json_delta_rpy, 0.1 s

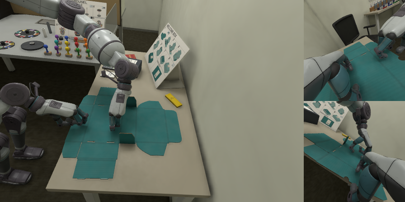R 598 -158 758, 21 1 -98, 98 2 21, 26, tips 24 26 133, 25 90 135, 8 54 93. L 771 -134 765, -13 0 -99, -3 100 0, 32, tips 24 -22 137, 24 -95 138, 9 -54 93. Base. Camera 871 -649 1384, 9 74 -67, 99 -2 11

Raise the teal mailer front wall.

{"right": {"position": {"x": 0.0, "y": -0.3, "z": -1.7}}, "left": {"position": {"x": 0.2, "y": 0.3, "z": -3.7}}}
